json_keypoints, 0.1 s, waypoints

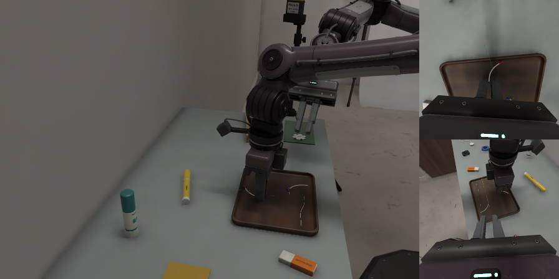R 538 162 120, 15 65 -74, 97 -23 0, 14. L 619 304 17, 0 0 -100, -18 -98 0, 8. Camera 591 947 462, 19 -87 -44, -98 -22 0
{"right": {"points": [519.9, 84.4, 209.5, 521.6, 166.2, 120.1, 554.9, 158.5, 120.2]}, "left": {"points": [618.9, 304.2, 137.1, 616.1, 290.4, 17.2, 621.1, 317.5, 17.1]}}

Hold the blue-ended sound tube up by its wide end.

{"right": {"points": [520.5, 84.4, 209.2, 522.3, 166.4, 119.9, 555.7, 158.8, 120.2]}, "left": {"points": [619.1, 304.0, 135.1, 616.4, 291.8, 15.1, 620.9, 316.0, 15.1]}}
